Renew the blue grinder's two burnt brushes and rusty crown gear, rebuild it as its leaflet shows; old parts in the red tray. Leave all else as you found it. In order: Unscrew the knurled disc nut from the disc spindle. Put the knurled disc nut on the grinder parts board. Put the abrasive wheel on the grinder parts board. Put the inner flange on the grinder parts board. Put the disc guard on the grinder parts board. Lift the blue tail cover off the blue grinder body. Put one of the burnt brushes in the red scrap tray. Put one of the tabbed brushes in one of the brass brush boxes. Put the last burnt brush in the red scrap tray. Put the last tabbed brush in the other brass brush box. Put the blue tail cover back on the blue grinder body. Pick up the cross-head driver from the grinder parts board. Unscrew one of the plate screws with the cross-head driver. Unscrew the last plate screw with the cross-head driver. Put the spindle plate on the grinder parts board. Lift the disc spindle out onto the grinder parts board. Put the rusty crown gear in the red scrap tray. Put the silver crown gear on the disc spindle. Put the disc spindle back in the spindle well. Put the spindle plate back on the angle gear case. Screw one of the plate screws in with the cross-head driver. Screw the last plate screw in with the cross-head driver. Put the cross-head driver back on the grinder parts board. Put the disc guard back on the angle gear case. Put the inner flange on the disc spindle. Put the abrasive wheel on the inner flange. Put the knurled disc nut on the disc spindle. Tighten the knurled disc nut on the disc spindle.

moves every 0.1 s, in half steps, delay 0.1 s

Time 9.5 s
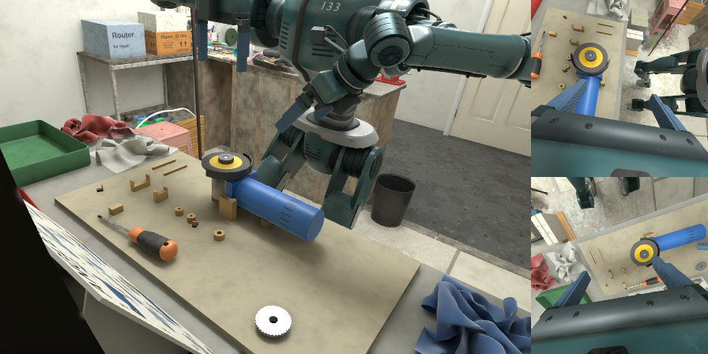C528 R480537436499600498574499433110e438504496 L520555412454577543568499574110e620518400

B524533512
B522532512
B520529510
B519526509
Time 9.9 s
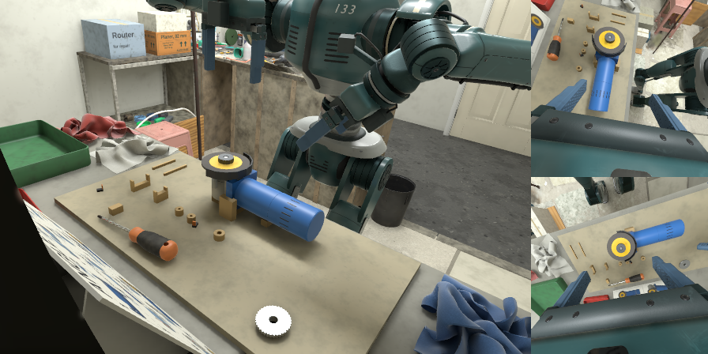C528 R486537419499600498576499435110e442504480 L527555396452577542565499576110e626518389

B517523508
B514520507
B511516506
B509512505
